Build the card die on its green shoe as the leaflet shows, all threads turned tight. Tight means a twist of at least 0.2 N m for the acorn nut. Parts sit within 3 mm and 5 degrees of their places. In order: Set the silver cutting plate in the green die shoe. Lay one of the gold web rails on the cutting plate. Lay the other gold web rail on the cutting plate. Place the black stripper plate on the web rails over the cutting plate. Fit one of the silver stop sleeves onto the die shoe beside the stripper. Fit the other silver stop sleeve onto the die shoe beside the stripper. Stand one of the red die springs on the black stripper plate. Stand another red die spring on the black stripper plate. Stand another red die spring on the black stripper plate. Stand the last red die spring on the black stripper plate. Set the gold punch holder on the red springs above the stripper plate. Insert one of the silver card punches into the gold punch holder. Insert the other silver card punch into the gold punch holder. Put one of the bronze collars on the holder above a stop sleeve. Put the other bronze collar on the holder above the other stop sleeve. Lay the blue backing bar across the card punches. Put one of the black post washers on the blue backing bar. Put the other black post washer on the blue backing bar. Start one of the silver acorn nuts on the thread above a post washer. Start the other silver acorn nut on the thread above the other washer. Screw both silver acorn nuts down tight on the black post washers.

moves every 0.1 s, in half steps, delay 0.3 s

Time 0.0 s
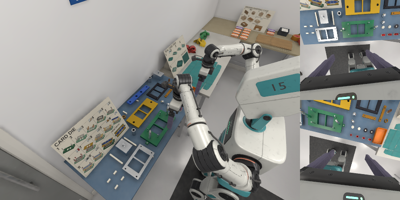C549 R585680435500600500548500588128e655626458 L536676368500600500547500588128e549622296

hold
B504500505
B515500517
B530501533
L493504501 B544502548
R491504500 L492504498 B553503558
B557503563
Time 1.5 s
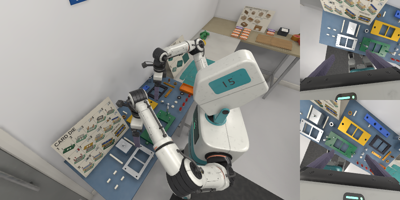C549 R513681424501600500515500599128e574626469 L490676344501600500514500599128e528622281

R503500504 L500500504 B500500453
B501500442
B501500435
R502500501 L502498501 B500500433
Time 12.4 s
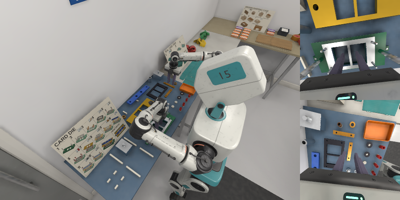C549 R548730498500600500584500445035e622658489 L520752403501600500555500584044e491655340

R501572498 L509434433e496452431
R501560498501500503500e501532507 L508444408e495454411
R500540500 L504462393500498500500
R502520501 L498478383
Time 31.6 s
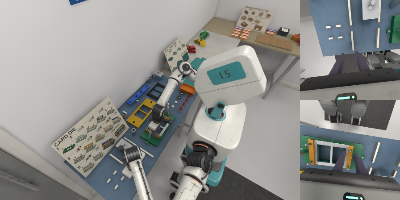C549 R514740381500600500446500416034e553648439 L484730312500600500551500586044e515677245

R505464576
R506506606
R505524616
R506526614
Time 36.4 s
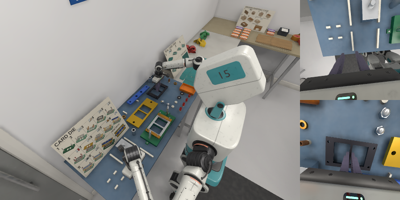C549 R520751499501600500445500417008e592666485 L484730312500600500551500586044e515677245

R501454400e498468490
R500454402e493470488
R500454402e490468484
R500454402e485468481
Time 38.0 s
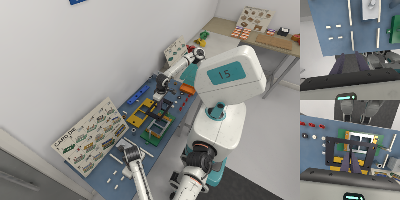C549 R520719417500600501445501416008e576639465 L484730312500600500551500586044e515677245

R502564492500500500500
R500538496
R501514498
hold
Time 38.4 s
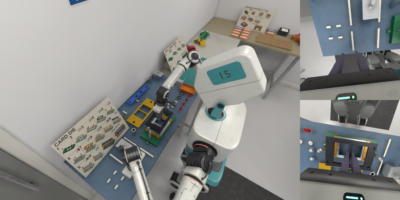C549 R520731403500600500446500416008e567642458 L484730312500600500551500586044e515677245

hold
hold
R500502500
R500510500501502498500
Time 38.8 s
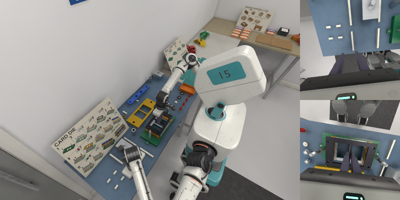C549 R520737403500600500446500416008e565644457 L484730312500600500551500586044e515677245

R500512500
R500512500
R500518500
R502526501
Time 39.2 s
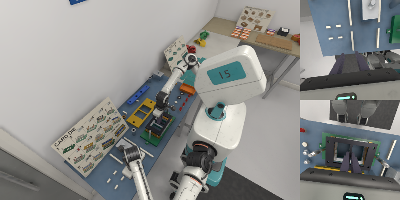C549 R520739403501600500445501416008e564645457 L484730312500600500551500586044e515677245

R501520498
R501510498
R501502498
hold
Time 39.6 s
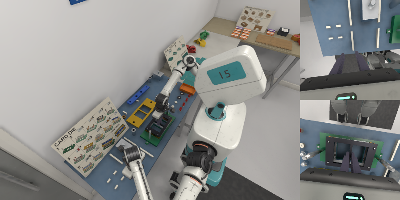C549 R520744403501600500445501416008e563648457 L484730312500600500551500586044e515677245

hold
R502500501500500500536
hold
hold
hold
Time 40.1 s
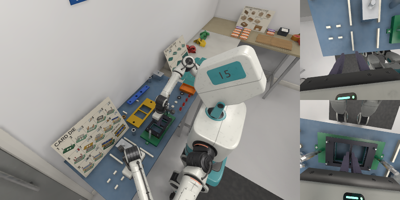C549 R520746403501600500445501416008e562649457 L484730312500600500551500586044e515677245

hold
hold
R499488502500498500500 L498496513
R500466504500496500500 L496492536
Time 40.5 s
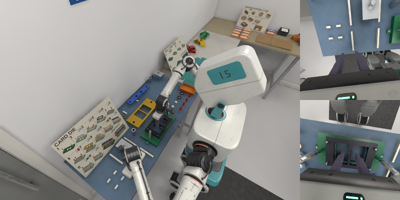C549 R520746403501600500445501416044e562649457 L484730312500600500551500586044e515677245

R499454529500482500500 L490488564
R498452568500458500500 L487484594
R500462598498440499500 L485486615
R503474615498430499500 L483492623e432430602
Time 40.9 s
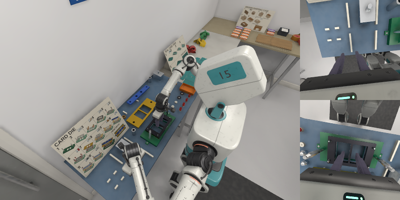C549 R520741404501600500448501415044e563647457 L483729317500600500551500586044e512674247

R506484619500424500500 L483500623
R508488618502422501500e565516553 L483506623
R513490618500420500500 L483512623
R517488620500420500500 L482520623
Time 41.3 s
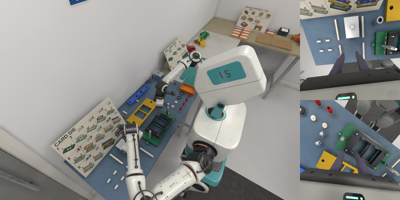C549 R520734426500600500492500400044e575649470 L480726342500600499551501586044e497659266

R522488618500420500500 L482526618
R527488616502420501500 L483530612e483504607
R530490615502422501500 L486528591e491506589
R534490615503422499500 L490522564502498501500e496510563
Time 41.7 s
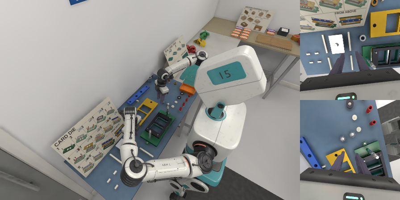C549 R524731452500600499549499413044e590654481 L476730369500600499551501586044e487653293

R538492613503420499500 L493514537e499508533
R542494610500420500500 L495506515
R545498607500424500500
R545502603502428501500e541510507
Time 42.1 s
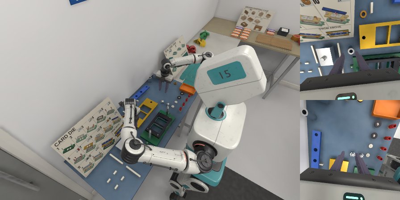C549 R530730474500600500586500449044e604658487 L474735386500600499551501586044e484655313

R539504584503440499500
R529502559503456499500
R517502533501474498500
hold
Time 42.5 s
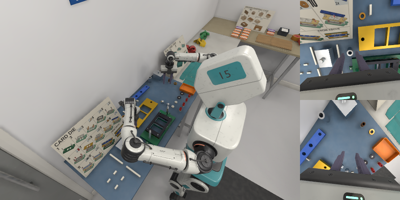C549 R541729500499600499600501509044e615662490 L474736388500600500551500586044e484655315

hold
R498500499502500501500
hold
hold
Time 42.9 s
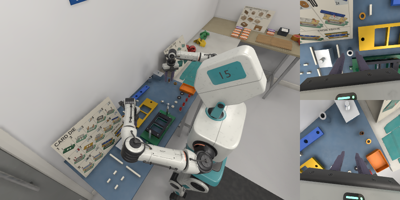C549 R544729506500600499597500525044e617664490 L474736388500600500551500586044e484655315

L501516498
L503532499500502500500
L502544501
L499546502
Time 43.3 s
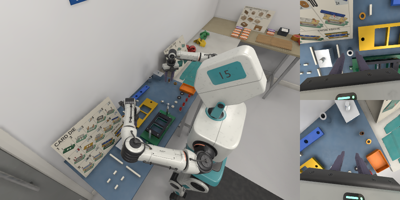C549 R544730507500600500597500525044e617664490 L474736388500600500551500586044e484655315

L500538500
L500526500
L501514498
hold
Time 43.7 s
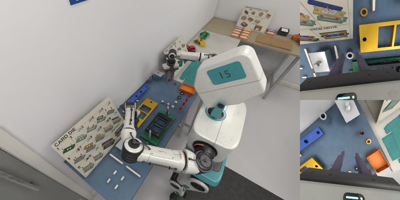C549 R544730506500600500597500525044e617664490 L474746388500600500551500586044e483659316

hold
hold
L499500502502500501460
L499500502502500501460
L500500500500500500460
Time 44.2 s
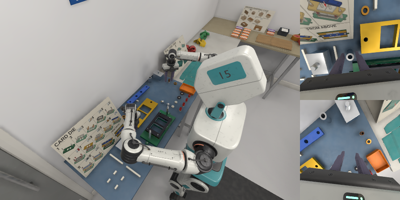C549 R544729506500600500597500525044e617664490 L474748387500600500551500586044e483661316

hold
hold
L500500500500500500471
hold
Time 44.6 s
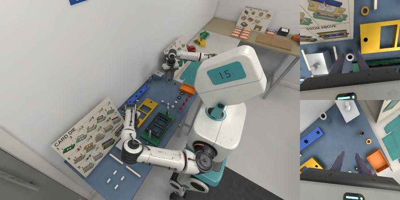C549 R544730506500600500597500525044e617664490 L474748388500600500551500586034e483661315

hold
L500490500
L500470500
L508444497e507468490
L524422492e511458483
L538410486e513454478
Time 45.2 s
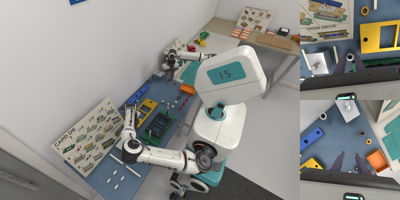C549 R544730506500600500597500525044e617664490 L474747388500600500551500586030e483661315

L554410480e516454472
L564412478e518454473
L566414479e519456476
L568426476e520460478
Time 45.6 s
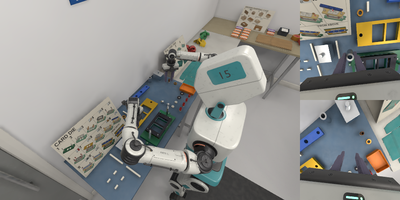C549 R544730506500600500597500525044e617664490 L479732386499600501551500586030e485653312

L573448474e518468478
L564476478e512480484
L546504485499498497500
L523514494
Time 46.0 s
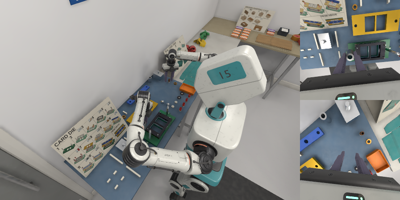C549 R544730506500600500597500525044e617663490 L495713380499600501551500586030e489643306

L508508497
hold
hold
hold
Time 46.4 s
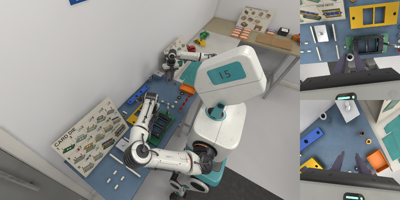C549 R544730506500600500597500525044e617664490 L503713377500600500551500586030e491641303

L497508501
L498518499
L499520497497500501500
L498516499
L500516500500500500500
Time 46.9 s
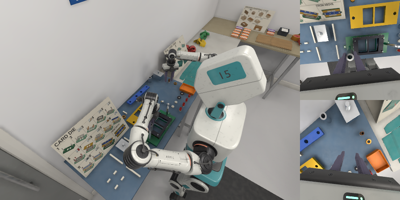C549 R544729506500600500597500525044e617664490 L503714377500600500551500586030e490641303

L500518500
L500522500
L500530500
L500542500
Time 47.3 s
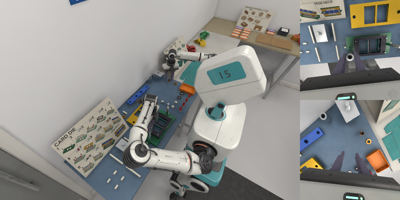C549 R544730506500600500597500525044e617664490 L503718377500600499551501586030e489643304

L500552500e494514508
L500554500
L500554500
L500554500
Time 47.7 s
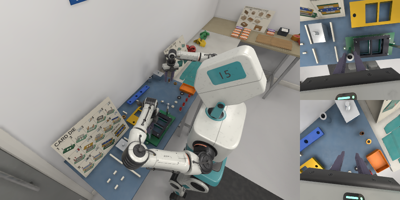C549 R544730506500600500597500525044e617664490 L503725377500600500551500586030e488646305

L500550500
R500500500 L500536500
L500520500
L499506502
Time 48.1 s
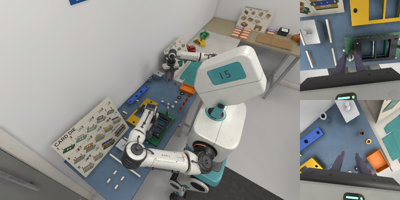C549 R544729506500600500597500525044e617664490 L503738377500600500551500586030e486650307

hold
hold
L500502500500500500510
R500500500 L500502500500500500508
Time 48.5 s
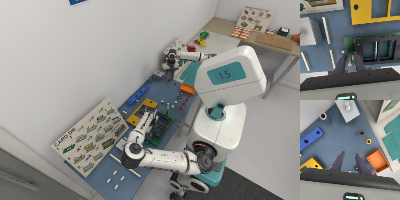C549 R544729506500600500597500525044e617664490 L503743377500600500551500586030e485653308

hold
hold
R496498503 L500496500
R479494512504500500500 L500476500
R457492523508500502500 L500450500e510472489
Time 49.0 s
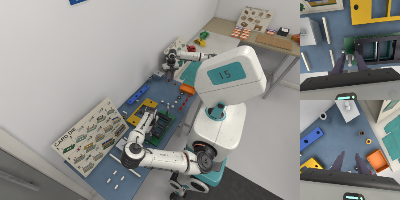C549 R544729506500600500597500525044e617664490 L503743377500600500551500586039e485653308

R430492541513500504500 L498418499e516460486
R407494557520500505500 L497400492500498500500e519458476
R396502562524500505500 L489416459500488500500
R393512563524500505500 L477446424500474500500
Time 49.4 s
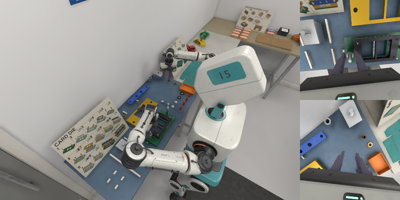C549 R539728509499600503597500525044e612663489 L503738377500600500551500586038e486650307

R399524559523500507500 L470482398500464500500
R408530555521500506500 L466508385498460499500
R431528544518500504500 L466522380498460499500e534546381
R454520529512498504500 L465524382498460499500e543554385
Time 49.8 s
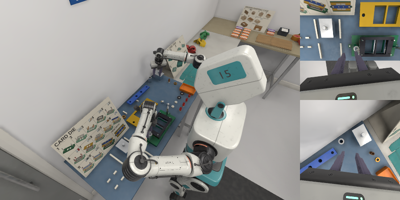C549 R515730523496598519597499525044e591663484 L500720366499600501539500592038e490645295

R479510516 L466524383498460499500e551566392
L466524383497460501500
L467524386497460501500
L469522395497464501500
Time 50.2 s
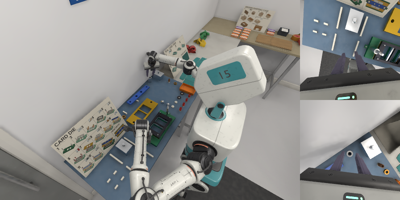C549 R503735531493596528597499525044e573669475 L493723343500600501513499599038e497655268

L477518420497472501500
L484512447497482501500
L491506473497492501500
hold
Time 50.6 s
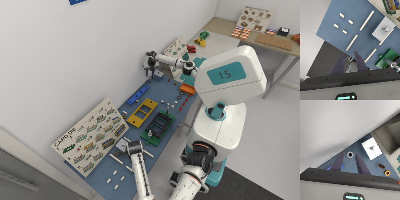C549 R502735531493595529597500525044e572670474 L486729317500600501481499598038e511672249

hold
hold
R502516501502498501500
R504534502502496501500
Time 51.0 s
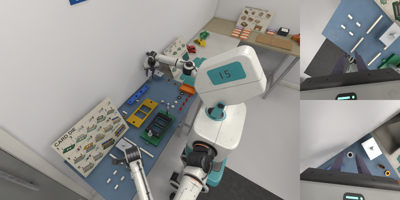C549 R502735532493595530597500525044e572670474 L484730312500600500476500597038e515677245

R503546504
R502546501
R500538500
R500526500
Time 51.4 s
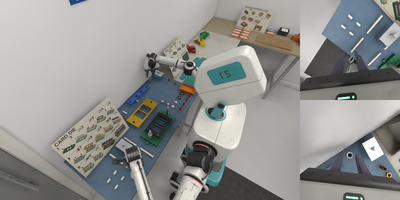C549 R502740532492595530596500527044e573671476 L484730312500600500476500597038e515677245

R498514499
hold
hold
hold
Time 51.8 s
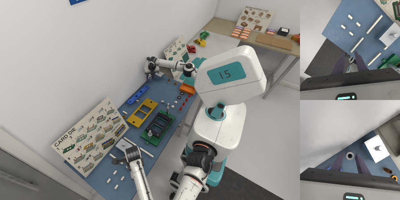C549 R502747532492595530596500527044e573675476 L484730312500600500476500597038e515677245

R500498500500498500460
R500500500500498500460
R500500500499500502460
R500500500500502500466
R500500500500500500500
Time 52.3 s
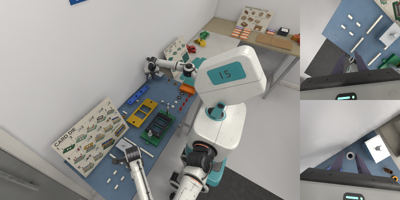C549 R502747532492595530596500528044e573676476 L484730312500600500476500597038e515677245

hold
R500488500
R500468500
R504442487
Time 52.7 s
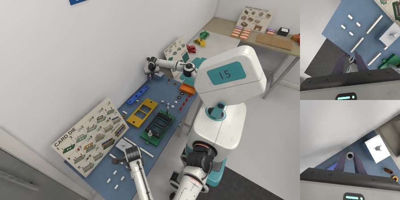C549 R502747532491595530596500528029e574675476 L484730312500600500476500597038e515677245

R511422463
R520426441500502500500e553440524
R529450418e560444523
R535468403498502499500e555460520
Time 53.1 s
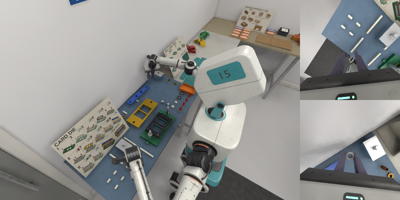C549 R503739530491595530596500528029e576672477 L484730312500600500476500597038e515677245

R536472395e547468514
R536470391498502499500
R537472389
R535472388498502499500
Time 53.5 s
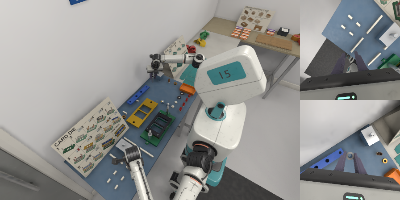C549 R509728512491595531596500527029e588660482 L484730312500600500476500597038e515677245

R536472391
R536470391
R535470388498502499500e497470487
R535470388e489466481
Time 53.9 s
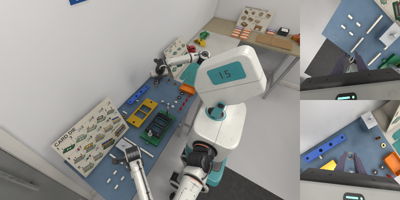C549 R517722488491595531597500526029e596654484 L484730312500600500476500597038e515677245

R535472388498502499500e484466479
R536472391e478468476
R536472391498502499500e474466471
R534474390e467462463
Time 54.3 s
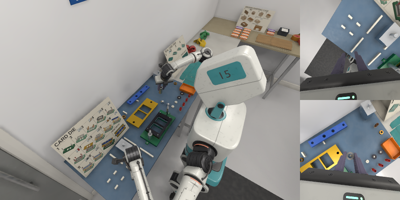C549 R525716464492595531597501525029e596648481 L484730312500600500476500597038e515677245

R533482393e462464459
R530494408499502497500e463474462
R520510436e470488474 L500500500
R511516465e480498486
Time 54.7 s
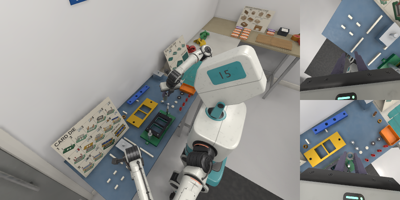C549 R533710440492595531597501524029e591640475 L484730312500600500476500597038e515677245

R505512485
hold
hold
R498498499
